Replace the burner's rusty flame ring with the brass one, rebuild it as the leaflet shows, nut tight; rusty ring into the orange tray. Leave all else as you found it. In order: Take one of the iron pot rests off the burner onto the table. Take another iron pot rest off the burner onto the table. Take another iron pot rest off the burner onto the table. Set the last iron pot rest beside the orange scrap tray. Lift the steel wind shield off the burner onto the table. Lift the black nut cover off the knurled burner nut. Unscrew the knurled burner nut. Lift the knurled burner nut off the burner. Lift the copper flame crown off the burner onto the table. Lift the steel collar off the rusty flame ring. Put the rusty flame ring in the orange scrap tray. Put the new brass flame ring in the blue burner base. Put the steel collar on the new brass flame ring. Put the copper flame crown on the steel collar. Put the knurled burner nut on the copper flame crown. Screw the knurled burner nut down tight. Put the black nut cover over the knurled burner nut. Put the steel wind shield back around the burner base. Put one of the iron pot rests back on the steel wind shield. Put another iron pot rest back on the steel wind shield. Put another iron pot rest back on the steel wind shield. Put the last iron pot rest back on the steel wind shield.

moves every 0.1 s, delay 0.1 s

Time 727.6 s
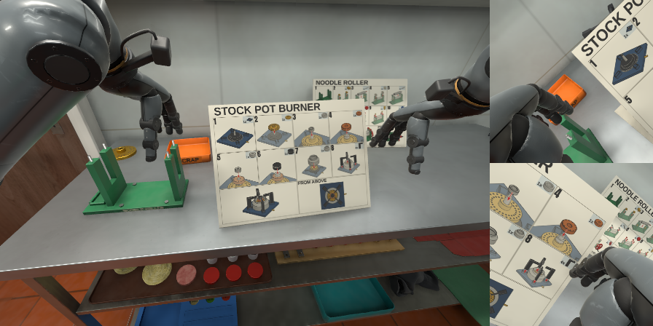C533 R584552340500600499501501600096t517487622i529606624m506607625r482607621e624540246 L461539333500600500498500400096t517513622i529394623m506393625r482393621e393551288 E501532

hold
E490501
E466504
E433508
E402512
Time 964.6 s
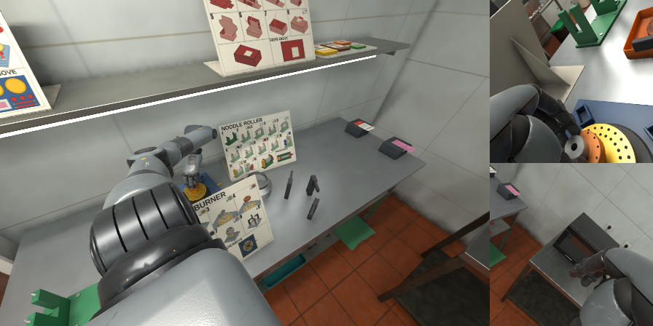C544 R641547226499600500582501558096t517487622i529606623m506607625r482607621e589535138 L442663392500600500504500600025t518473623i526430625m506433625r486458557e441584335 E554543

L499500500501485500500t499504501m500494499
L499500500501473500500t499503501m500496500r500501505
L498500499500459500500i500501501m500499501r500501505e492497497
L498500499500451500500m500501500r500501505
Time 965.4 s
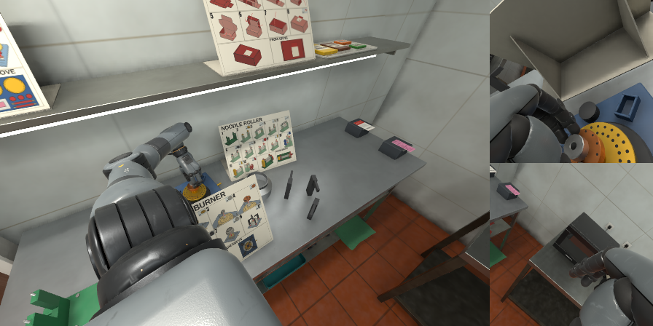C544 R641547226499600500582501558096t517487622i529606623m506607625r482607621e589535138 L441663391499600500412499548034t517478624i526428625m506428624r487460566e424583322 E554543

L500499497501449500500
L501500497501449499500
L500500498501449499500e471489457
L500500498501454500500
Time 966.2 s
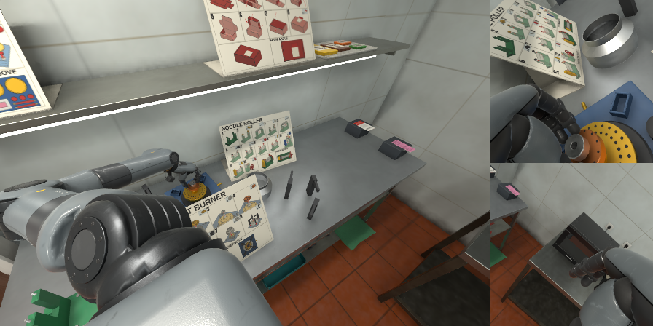C544 R641547226499600500582501558096t517487622i529606623m506607625r482607621e589535138 L441663390500600499440499420034t517478624i526428625m506428624r487460567e403575295 E554543

L502500501501486500500
L501500500501494501500
hold
hold
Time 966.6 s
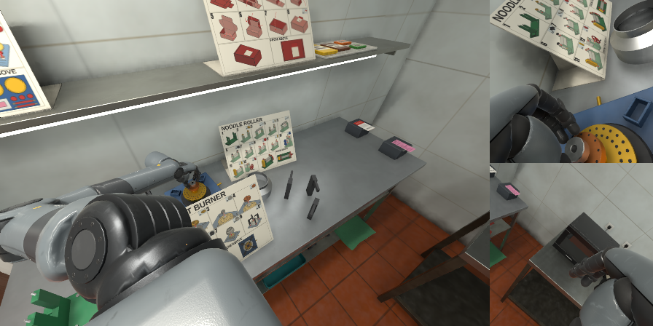C544 R641547226499600500582501558096t517487622i529606623m506607625r482607621e589535138 L441663390500600500451500413034t517478624i526428625m506428624r487460567e404580291 E554543

Lt500499500i500501500
L500500500500501500500t500495500i499506500m500505500
L500500500500502500500
L500500500500504500500t500495500i499506500m500505500
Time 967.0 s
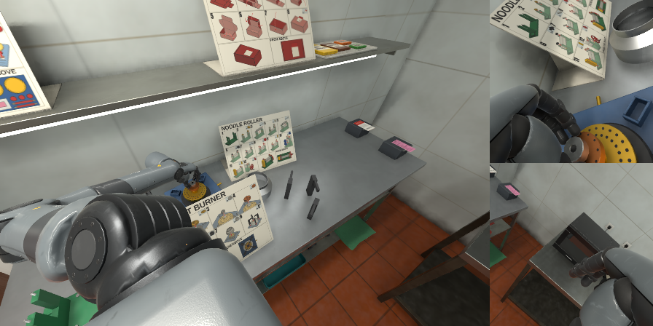C544 R641547226499600500582501558096t517487622i529606623m506607625r482607621e589535138 L442663390500600500449500414027t517475624i525432625m506432624r487460567e403580292 E554543

L500500500500506500500t500496500i499506500m500505500
L500500499500510500500t500501500i500501500m500505500
L499500499499515500500m500505500
L498501500499524500500t501493498i499507498m500502499e505501514
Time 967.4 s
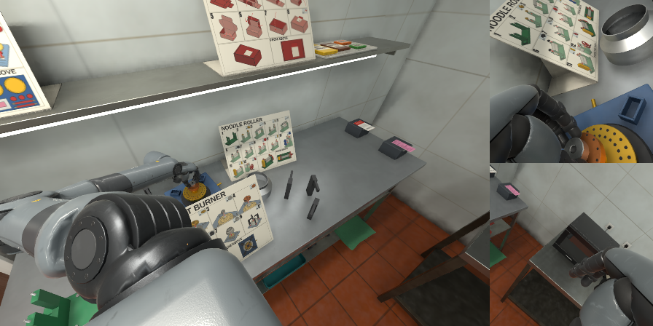C544 R641547226499600500582501558096t517487622i529606623m506607625r482607621e589535138 L441663391499600500437500423024t517474624i525433626m506435625r487460567e403576295 E554543

L499500500499531500500t502480494i499513496m500508496r500500498e511518511
L500500499499535500500t503469489i498520494m500513494r500500497
L500500500499542500500t504468487i498520493m500514493
L500499500499549500500i498520493r500500497
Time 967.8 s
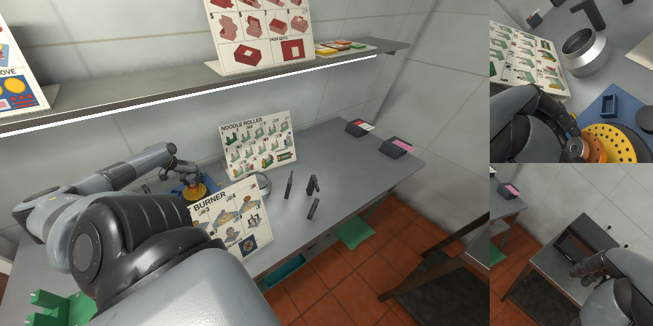C544 R641547226499600500582501558096t517487622i529606623m506607625r482607621e589535138 L442663391499600500406499467019t516471623i525434625m506437624r487460564e409583304 E554543

L500499500499552500500r500500497
L500499501499552500500
L501499500499552500500r500500497e539497546
L501499500500552501500
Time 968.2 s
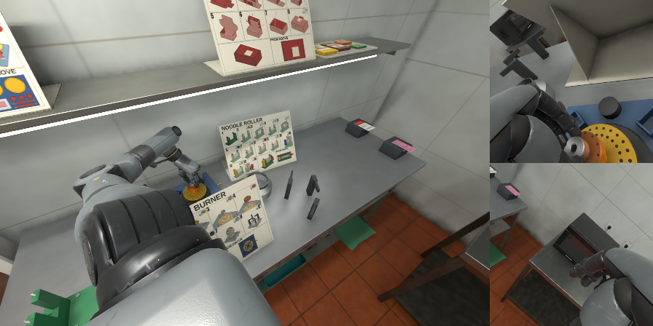C544 R641547226499600500582501558096t517487622i529606623m506607625r482607621e589535138 L442663391501600500410501544019t516471623i525434625m506437624r487460561e425584323 E554543

L500499500500552501500
L501499500500552501500m500513494r500499497
L501499500500552501500
L501499500500550501500
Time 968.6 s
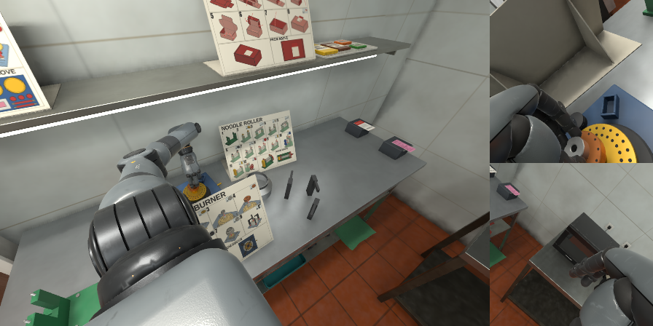C544 R641547226499600500582501558096t517487622i529606623m506607625r482607621e589535138 L442663391501600500468500595019t516470623i525434625m506437624r487459558e439584334 E554543

L501499500500538502500
L501499500500524501500r500498499
L501499500500512501500
hold
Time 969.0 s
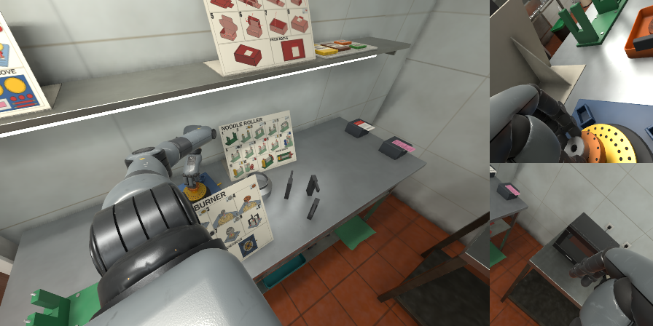C544 R641547226499600500582501558096t517487622i529606623m506607625r482607621e589535138 L442663391500600499508501600018t516470623i525434625m506437624r486457556e440584334 E554543

hold
L500499501t503477492i499516495m500510496
L500499502t501492498i500505499m500503499
L500499502501499500500t500501500i500499500m500499500
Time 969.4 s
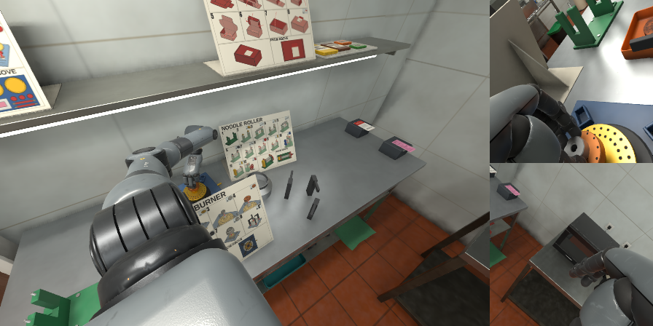C544 R641547226499600500582501558096t517487622i529606623m506607625r482607621e589535138 L442663391500600500508500600019t516470623i525433625m506437624r486457556e440584335 E554543

L500499502501497500500t500502500
L500499501500495500500t500502500i500499500m500499500
L500500501500493500500t500503500i500499499m500499499
L500500501500489500500t500506500i500496499m500496499r500501502
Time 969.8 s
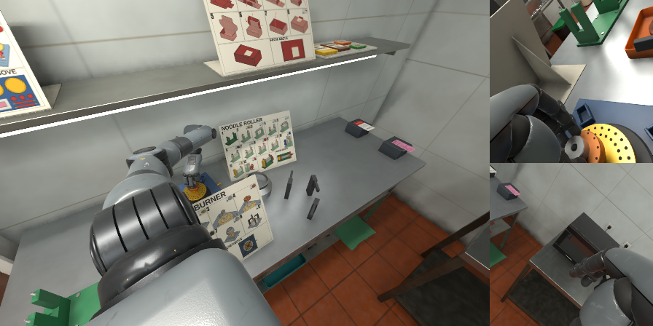C544 R641547226499600500582501558096t517487622i529606623m506607625r482607621e589535138 L442663392500600500501500600025t516473623i526430626m506433625r486457556e440584335 E554543

L500500500500483500500m500494499r500502505
L499500500501469500500m500494500r500503506
L497500499501456500500i500500499m500498501r500502507e487497495
L497500499500450500500i500501500r500501505
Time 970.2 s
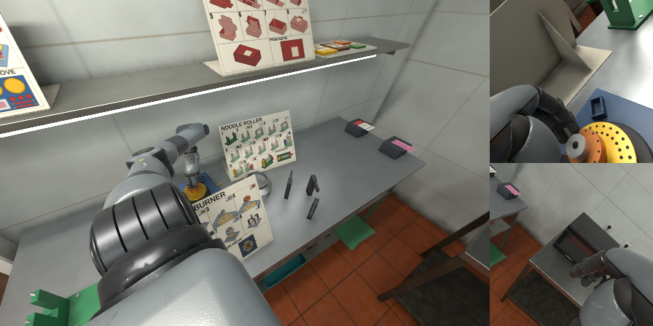C544 R641547226499600500582501558096t517487622i529606623m506607625r482607621e588535138 L442663392500600500457500590034t516478623i526427625m506427624r487460562e438584334 E554543

L497499499500449500500r500500504
L498500498501448500500
L498499498501449500500t501500501e455496461
L499499497501449499500r500500501
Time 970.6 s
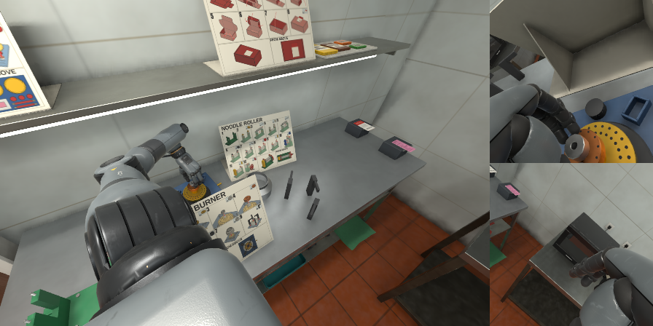C544 R641547226499600500582501558096t517487622i529606623m506607625r482607621e589535138 L441663391499600499403499524034t517478623i526428625m506429625r487460566e422583322 E554543

L500499497501448499500
L500500497501448499500e466491453
L500500498502450500500
L500500498502457500500
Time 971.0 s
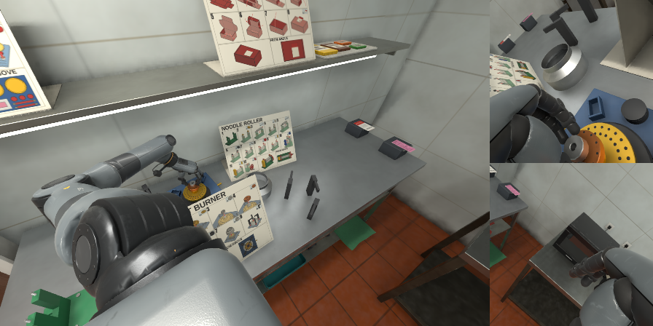C544 R641547226499600500582501558096t517487622i529606623m506607625r482607621e589535138 L441663391499600499410499457033t517478624i526428625m506429625r487460567e407579303 E554543

L501500498501464500500
L502500498501468500500e490491482
L503500499502473499500i500501500e495508479
L503500500502479499500e501521479
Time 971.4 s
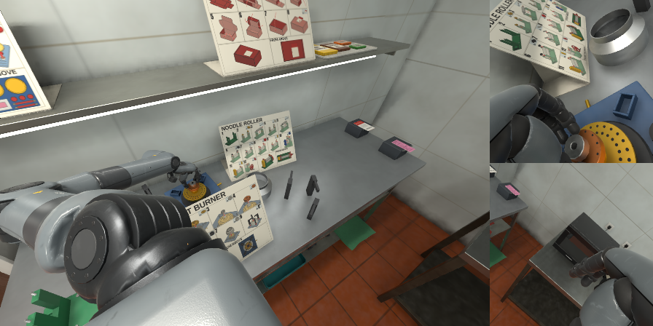C544 R641547226499600500582501558096t517487622i529606623m506607625r482607621e589535138 L441663390500600499441499419033t517478624i526428625m506429625r487460567e403576295 E554543

L502500500501488500500
hold
hold
hold
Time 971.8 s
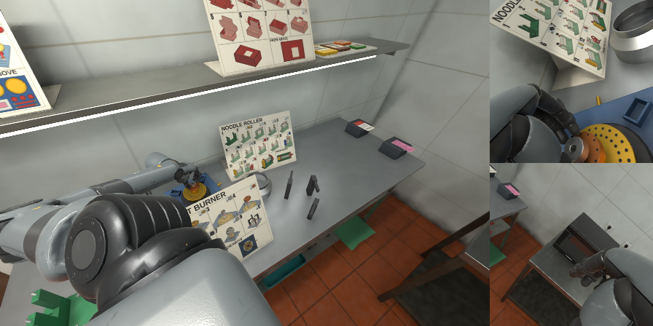C544 R641547226499600500582501558096t517487622i529606623m506607625r482607621e589535138 L442663390500600500450500413033t517478624i526429625m506429625r487460567e404580291 E554543

L500500500500500500500
Lt500498500i500502500m500502500
Lt500494500i499506500m500505500
L500500501500502500500m500505500
L500500501500504500500t500495500i499506500m500505500
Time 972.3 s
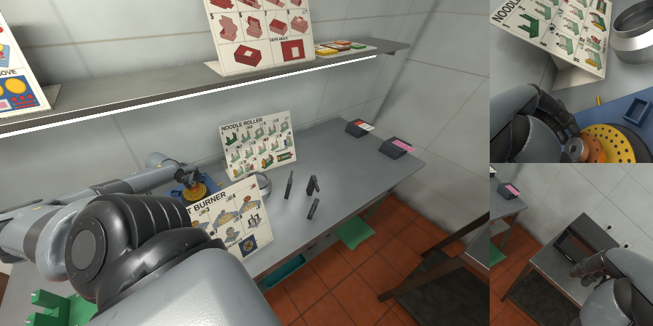C544 R641547226499600500582501558096t517487622i529606623m506607625r482607621e589535138 L442663390500600500450500414027t517475624i525432625m506431625r487460567e404580292 E554543

L500500500500505500500t499500500i499506500m500505500
L500500500500508500500i500501500m500505500
L500500500500514500500t500489497i500506498m500504498r500500499
L499501500499522500500t502476492i499511496m500508496r500500497e503496514
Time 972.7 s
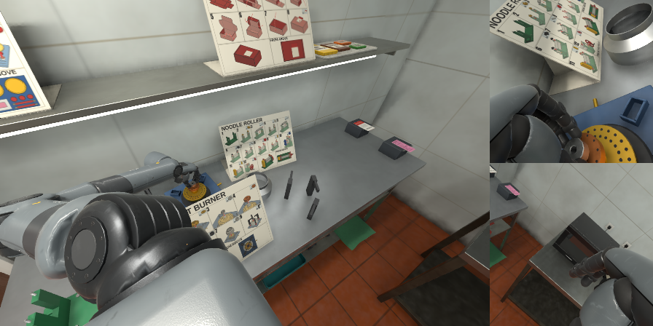C544 R641547226499600500582501558096t517487622i529606623m506607625r482607621e589535138 L442663391500600500441500420023t517475624i525435625m506436625r487460567e403576295 E554543

L498500500499530500500t503470489i499515495m500511494e510515512
L499499500499535500500t503473490m500511495r500500497
L500500501499541500500t503471489i499517494m500512495r500500497
L500499501499548500500t504468487i498519493m500514494r500500497
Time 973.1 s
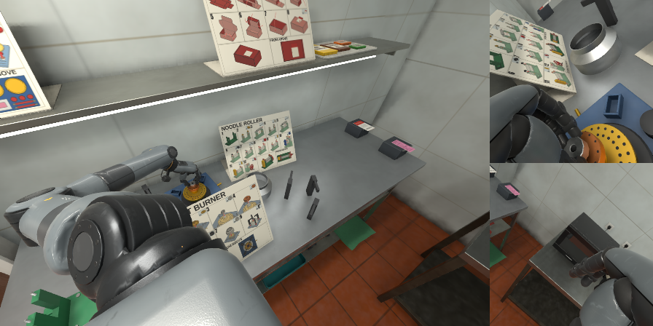C544 R641547226499600500582501558096t517487622i529606623m506607625r482607621e589535138 L441663391500600500410500456019t517471623i525435625m506436624r487460563e409582303 E554543

L500499501499551500500r500500497
L501500501499552500500r500500497
L501499501499552500500m500513494
L501499501499552501500r500499497e541496544
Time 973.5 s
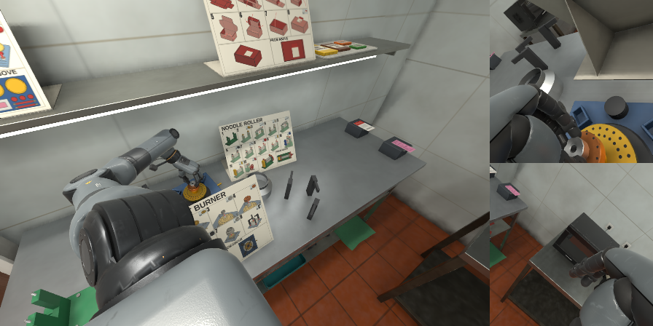C544 R641547226499600500582501558096t517487622i529606623m506607625r482607621e589535138 L442663391501600500405501531019t517471623i525435625m506437624r487460560e424584322 E554543

L501499501500552501500
L501499500500552501500
L501499500499552501500
L501499501499551501500r500499499
